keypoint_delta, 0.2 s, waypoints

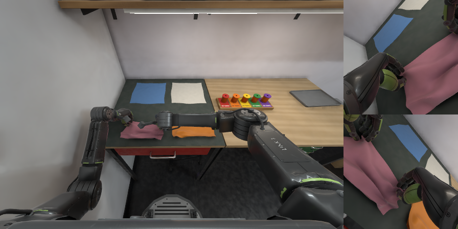R -64 580 404, 1 100 0, -24 1 97, 5, tips 16 42 121, 21 61 124, 4 63 124, -12 61 121, -27 63 109. L -257 580 438, 1 100 1, -25 1 -97, 14, tips 16 -34 123, 21 -63 125, 4 -63 125, -13 -61 121, -28 -63 109. Base. Head 0 49. Camera 1415, 0 75 66, 100 0 0

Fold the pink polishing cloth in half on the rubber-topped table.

R500501500500501503502501495t500502499i499495499m500498500r500499500l500499500 L500502500502499511496499487t501490498i500505499m500503499r500501501l500502500 B500500500
